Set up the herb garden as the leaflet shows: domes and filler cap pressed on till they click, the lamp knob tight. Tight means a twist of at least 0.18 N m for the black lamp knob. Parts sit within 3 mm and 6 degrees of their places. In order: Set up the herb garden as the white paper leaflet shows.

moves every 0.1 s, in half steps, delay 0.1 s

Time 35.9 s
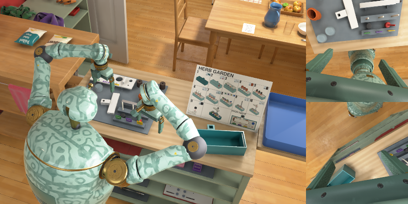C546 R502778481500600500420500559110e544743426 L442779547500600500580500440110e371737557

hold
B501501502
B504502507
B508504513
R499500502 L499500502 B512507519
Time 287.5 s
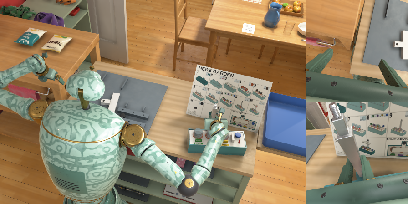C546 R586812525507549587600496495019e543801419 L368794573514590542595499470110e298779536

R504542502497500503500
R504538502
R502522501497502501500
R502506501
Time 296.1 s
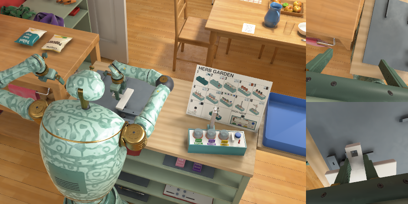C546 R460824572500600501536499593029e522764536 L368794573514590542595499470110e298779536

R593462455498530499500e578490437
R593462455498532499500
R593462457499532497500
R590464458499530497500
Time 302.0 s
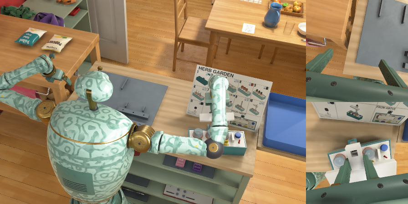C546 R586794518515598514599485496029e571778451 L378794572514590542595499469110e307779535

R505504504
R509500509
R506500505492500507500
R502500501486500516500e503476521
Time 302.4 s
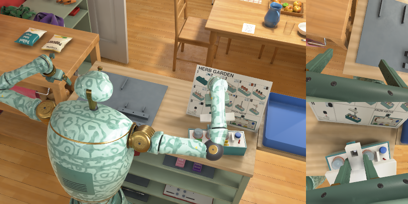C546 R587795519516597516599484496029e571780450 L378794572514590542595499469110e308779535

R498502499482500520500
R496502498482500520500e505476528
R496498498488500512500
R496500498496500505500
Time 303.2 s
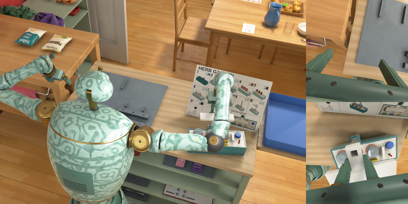C546 R587796519501600502600499497029e571774456 L378794572514590542595499469110e308779535

R498518499
hold
hold
hold
R501500498500500500515
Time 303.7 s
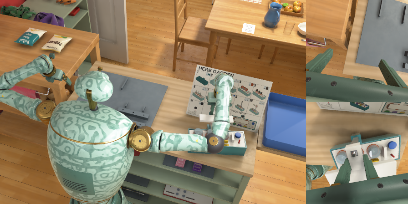C546 R586799519499600500600501497029e571775455 L378794572514590542595499469110e308779535

hold
hold
hold
R500494500
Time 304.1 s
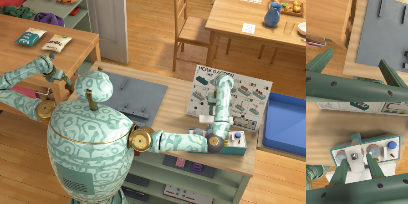C546 R586799519499600500600501497044e571775455 L378794572514590542595499469110e308779535

R500468500
R493442501
R468434507500502500500
R441444514498504499500
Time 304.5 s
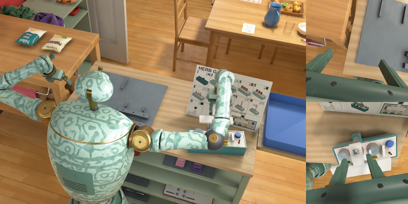C546 R585791519499600501600501497044e571771457 L378794572514590542595499469110e308779535

R420476521498506499500
R407508525500506500500
R404530526499506502500
R404540526499506502500
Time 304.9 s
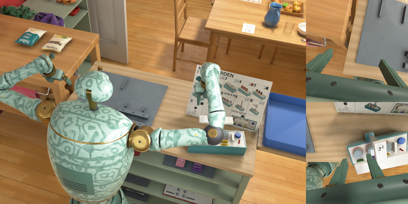C546 R568787524500600500600500493044e570767460 L378794572514590542595499469110e308779535

R405542525499506502500e505510528
R405542525501506503500
R405542525502506501500
R407544525500506500500
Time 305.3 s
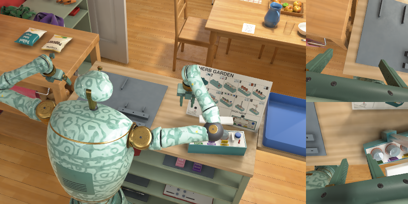C546 R547796530500600500599500488044e571769467 L378794572514590542595499469110e307778535

R408544528501506503500
R413540526501506503500
R443524514501504503500
R479508503
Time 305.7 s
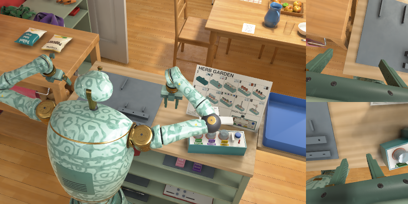C546 R528805536501600499599499484044e571770480 L378794572514590542595499469110e307778535

hold
R500500500
hold
Re499486493 Le500502500
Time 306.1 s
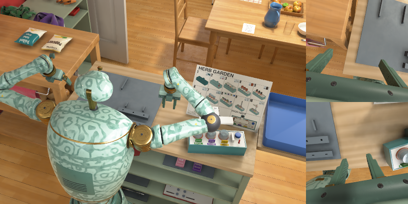C546 R527805536500600500599500484044e570770482 L378794572514590542595499469110e307778535

Re494472489
Re496470485
Re494472489
Re496478489
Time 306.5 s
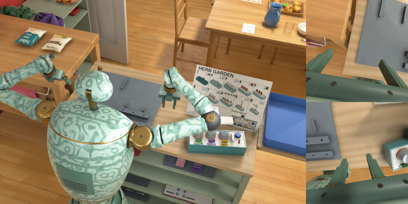C546 R527805536499600500599501484044e570766480 L378794572514590542595499469110e308779535

R501500498
hold
hold
hold
R462516511500502500500
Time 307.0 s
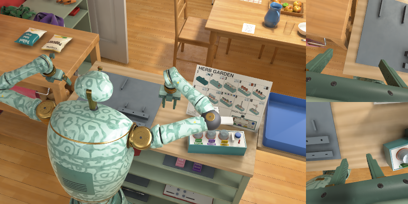C546 R528806536499600500599501484044e569763478 L378794572514590542595499469110e308779535

R424534522501506498500
R406544527499506497500
R406542527500506500500
R407542525501506503500e464500589
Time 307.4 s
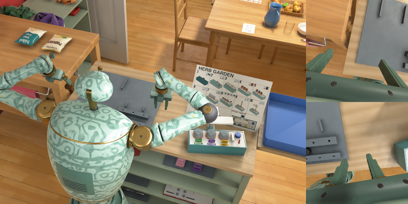C546 R514812540501600500598499481044e566762491 L378794572514590542595499469110e308779535

R404542526501506503500
R404540526502506501500
R404540526502506501500
R404542526502506501500
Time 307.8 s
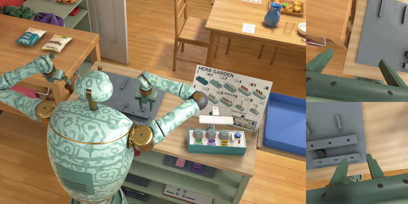C546 R494821546501600500597499477044e557763510 L378794572514590542595499469110e308778535

R406544527501506503500
R408546528501506503500
R414550524502506501500
R434548518502504501500
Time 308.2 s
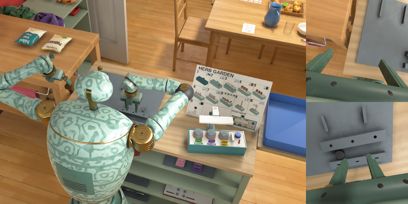C546 R474830552500600500596500472044e542768528 L378794572514590542595499469110e308778535

R459540512
R480526506502502501500
hold
R498502499
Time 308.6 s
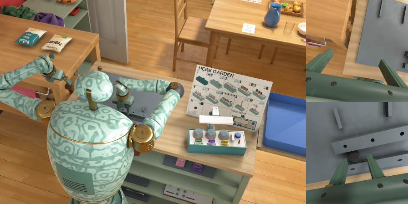C546 R464839555501600500595500470044e533774535 L378794572514590542595499469110e308779535

hold
R500500500
hold
R498500499
R494504499
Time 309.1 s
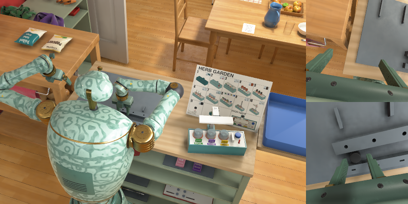C546 R464839555500600500595500470044e533774535 L378794572514590542595499469110e307779535

R491510500
R493524501
R498536499
R501528498
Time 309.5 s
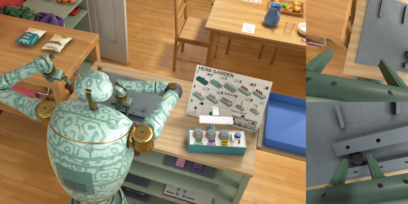C546 R463843555500600500595500470044e531776536 L378794572514590542595499469110e307779535

R500512500
hold
hold
R501500498
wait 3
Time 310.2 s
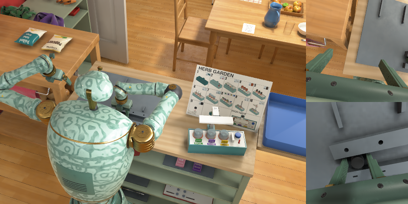C546 R463846555500600500595500470044e531779537 L378794572514590542595499469110e307779535

R500500500500500500460
R500500500500500500460
R500500500500500500467
hold
R499482497
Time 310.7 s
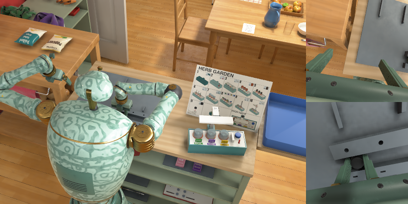C546 R463846555500600500595500470028e531779537 L378794572514590542595499469110e307779535

R499454497
R516432494500494500500
R543426487500486500500
R568432481500480500500
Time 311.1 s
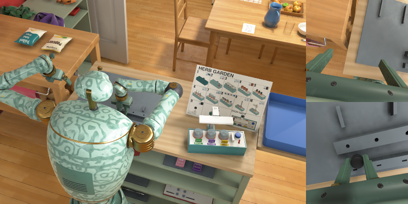C546 R464838555500600501596500471028e533773535 L378794572514590542595499469110e307779535

R583444477498476499500
R590454476498472499500
R595458475500470500500
R595458475500470500500
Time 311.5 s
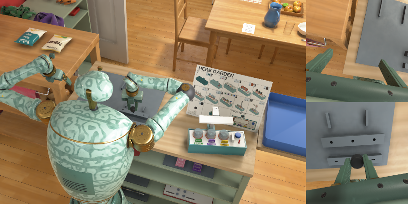C546 R481825550500600501599500489028e547765522 L378794572514590542595499469110e307779535

R595458475498472499500
R595458475498472499500
R596460474498470499500
R595460475499470497500
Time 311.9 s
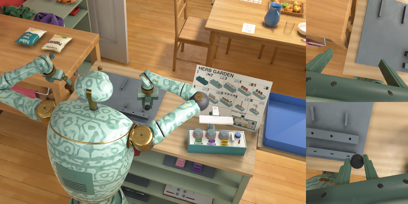C546 R501816545499600501599501510028e561761503 L378794572514590542595499469110e307779535

R595458475499472497500
R595458475498472499500
R595458475498470499500
R595460475501470498500
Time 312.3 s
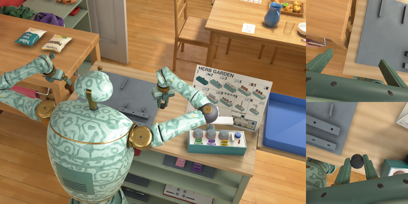C546 R521807540499600500595501531028e567761484 L378794572514590542595499469110e307779535

R598458474501472498500
R598458474499472497500
R595460475499470497500
R594460477499470497500
